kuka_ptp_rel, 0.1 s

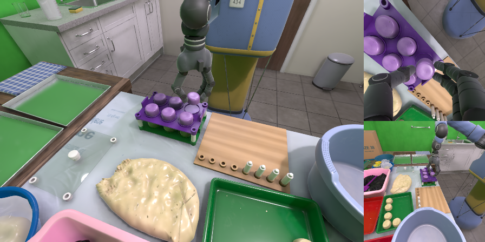R joints 120 35 -118 123 -68 14 48, 636 -146 141, 1 1 -100, -61 79 0, 42, tips 0 -33 176, 15 32 178, -15 31 178. Torso joints 563. Camera 1119 -45 520, -66 -20 -72, -27 96 -2

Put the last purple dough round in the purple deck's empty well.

PTP_REL {A1 -0.02, A2 0.00, A3 0.01, A4 0.05, A5 -0.02, A6 -0.04, A7 0.23}
GRIP(26.8)
